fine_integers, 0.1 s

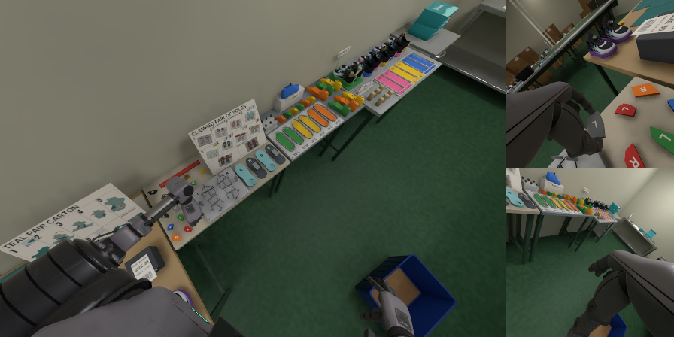R 296 -373 259, 0 0 -100, 100 0 0, 96, tips 15 -12 123, 26 105 124, 5 106 125, -16 106 122, -40 102 103. L 186 363 77, 0 1 -100, 55 84 1, 26, tips 15 -18 124, 23 -73 126, 5 -44 69, -11 -40 61, -27 -38 55. Base. Head 32 64. Camera 213 33 957, 37 23 -90, 53 -85 0
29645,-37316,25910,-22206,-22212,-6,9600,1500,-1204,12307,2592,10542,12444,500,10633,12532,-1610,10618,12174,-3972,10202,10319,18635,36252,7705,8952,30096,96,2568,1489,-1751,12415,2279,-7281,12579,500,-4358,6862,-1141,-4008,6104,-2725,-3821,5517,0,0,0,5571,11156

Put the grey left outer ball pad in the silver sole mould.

29635,-37306,25909,-22210,-22220,0,9600,1499,-1201,12307,2591,10539,12445,500,10631,12533,-1610,10615,12175,-3972,10200,10320,19408,36497,11206,8574,30267,-6,1113,1515,-2137,12330,2280,-6877,12526,500,-4358,6762,-1141,-4108,6004,-2706,-3843,5491,2,-5,-1,5569,11157
